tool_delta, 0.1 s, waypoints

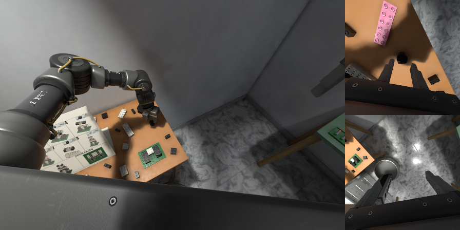R 381 217 213, 0 100 0, 100 0 8, 110. L -127 683 418, 0 100 0, 95 0 -32, 41. Camera 739, 0 83 55, 100 0 0

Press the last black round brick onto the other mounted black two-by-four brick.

R499501500 L502498506500501501500
